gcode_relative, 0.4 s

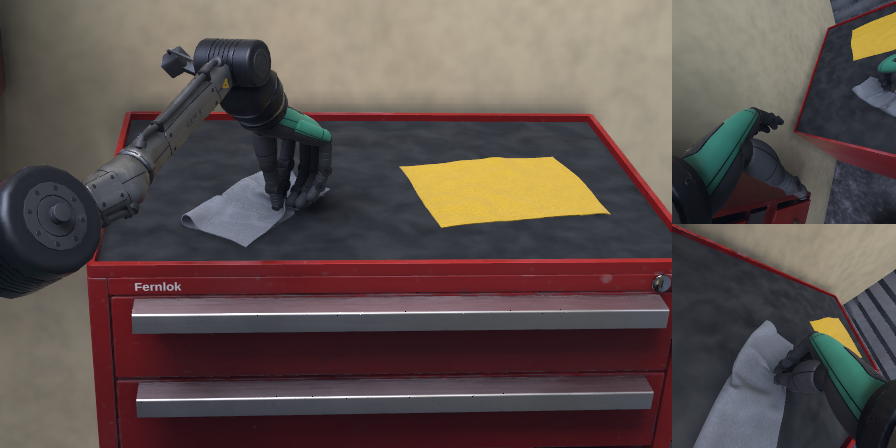R 673 -208 978, 1 0 -100, 100 7 1, 0, tips 15 39 126, 21 52 126, 3 49 126, -13 47 122, -28 49 109. L 559 87 1224, 0 0 -100, -100 0 0, 96, tips 15 12 123, 21 -106 124, 4 -106 125, -13 -107 122, -28 -104 102. Camera -220 -1036 1541, 69 57 -44, 65 -76 3

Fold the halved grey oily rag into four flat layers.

T1 G91 G1 X5.5 Y3.5 Z11.9 A-0.4 B-0.3 C3.7 S0.0
